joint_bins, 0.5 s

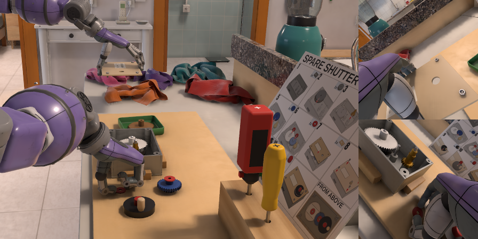R joints 104 56 -95 128 -144 62 -114, 464 -117 6, 0 1 -100, 94 34 1, 8, tips 17 29 107, 18 61 108, 6 43 74, -10 40 66. L joints 74 95 -46 110 79 -44 23, 499 430 132, 11 -4 -99, -99 0 -11, 96, tips 15 16 120, 22 -112 120, 5 -113 121, -12 -112 119. Torso joints 354. Base. Camera 414 -905 445, 19 92 -33, 98 -19 3

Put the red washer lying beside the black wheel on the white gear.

128 128 128 128 128 128 128 0 128 129 126 128 129 127 128 128 124 128 128 124 128 128 128 128 128 128 128 255 128 128 128 128 128 128 128 128 128 128 128 128 128 128 128 128
